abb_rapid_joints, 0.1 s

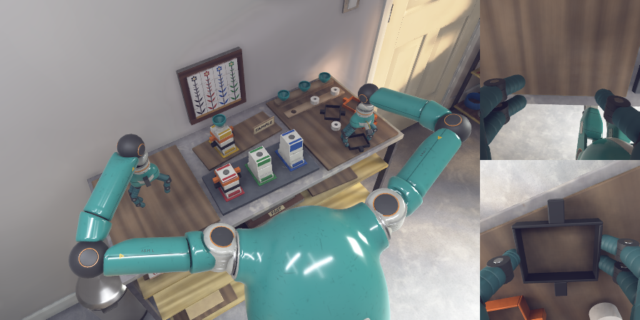R joints 125 89 -101 98 105 -79 -57, 520 -367 32, 0 0 -100, 2 100 0, 77, tips 0 -48 145, 12 45 147, -12 45 147. L joints 112 121 -60 120 -61 104 -42, 338 416 181, 0 0 -100, 28 -96 0, 70, tips 0 45 145, 12 -43 147, -12 -43 147. Torso joints 374. Base. Camera -364 192 1117, 64 -6 -77, -19 -98 -8
T_ROB_R: MoveAbsJ [125.0,89.2,-100.7,97.9,105.3,-78.8,-57.0], vmax, fine, tool0;
T_ROB_R: g_MoveTo 76.6;
T_ROB_R: Set_thumb [0.0,-48.3,145.4];
T_ROB_R: Set_index [11.5,45.4,146.5];
T_ROB_R: Set_middle [-11.5,45.4,146.5];
T_ROB_L: MoveAbsJ [112.4,121.2,-60.2,120.1,-61.5,104.2,-42.2], vmax, fine, tool0;
T_ROB_L: g_MoveTo 70.4;
T_ROB_L: Set_thumb [0.0,44.7,145.0];
T_ROB_L: Set_index [11.5,-42.9,146.8];
T_ROB_L: Set_middle [-11.5,-42.8,146.5];
Set_torso [374.4];
Set_base [0.0,0.0,0.0];

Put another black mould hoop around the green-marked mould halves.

T_ROB_R: MoveAbsJ [125.8,89.4,-100.1,97.8,105.8,-80.3,-56.8], vmax, fine, tool0;
T_ROB_R: g_MoveTo 61.9;
T_ROB_R: Set_thumb [0.0,-21.5,142.4];
T_ROB_R: Set_index [11.5,23.7,144.5];
T_ROB_R: Set_middle [-11.5,23.6,144.5];
T_ROB_L: g_MoveTo 70.8;
T_ROB_L: Set_thumb [0.0,45.6,145.0];
T_ROB_L: Set_middle [-11.5,-43.1,146.6];
Set_base [0.0,0.1,0.0];
